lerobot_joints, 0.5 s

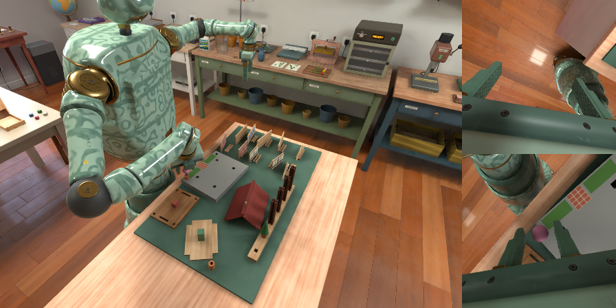R joints 58 56 -70 132 114 -98 -30, 289 -160 81, -24 30 -92, 77 64 1, 44. L joints 48 87 -37 108 129 -117 59, 378 481 193, 0 0 -100, 0 -100 0, 110. Torso joints 353. Base. Camera 619 -767 710, -19 74 -64, 97 26 1
{"right_j1.pos": 57.5, "right_j2.pos": 56.2, "right_j3.pos": -70.5, "right_j4.pos": 131.5, "right_j5.pos": 114.5, "right_j6.pos": -97.6, "right_j7.pos": -30.3, "right_grip.pos": 40, "left_j1.pos": 48.1, "left_j2.pos": 87.3, "left_j3.pos": -36.9, "left_j4.pos": 108.5, "left_j5.pos": 128.9, "left_j6.pos": -117.2, "left_j7.pos": 59.5, "left_grip.pos": 100, "t1.pos": 353.2, "forward.pos": 0.0, "left.pos": 0.0, "turn_left.pos": 0.0}

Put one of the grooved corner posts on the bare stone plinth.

{"right_j1.pos": 69.1, "right_j2.pos": 55.6, "right_j3.pos": -69.3, "right_j4.pos": 123.1, "right_j5.pos": 122.7, "right_j6.pos": -103.4, "right_j7.pos": -21.7, "right_grip.pos": 32, "left_j1.pos": 48.1, "left_j2.pos": 87.3, "left_j3.pos": -36.9, "left_j4.pos": 108.5, "left_j5.pos": 128.8, "left_j6.pos": -117.1, "left_j7.pos": 59.5, "left_grip.pos": 100, "t1.pos": 353.3, "forward.pos": 0.1, "left.pos": 0.0, "turn_left.pos": 0.0}
